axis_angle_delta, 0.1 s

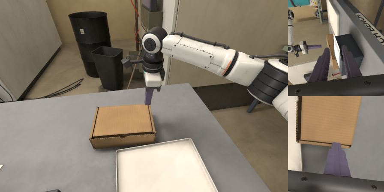R 570 -104 147, 11 4 -99, 99 -8 10, 0. L 159 333 93, 48 -86 -20, -10 18 -98, 30. Base. Head -10 40. Camera 154 -15 533, 76 -13 -64, -17 -98 0

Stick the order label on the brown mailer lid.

right position: 0.0 0.0 0.0
left position: 0.8 -1.5 -0.3; rotation: 0.57 0.82 -0.05 0.1
base: 0.0 0.0 0.0
head: 0.1 -0.1
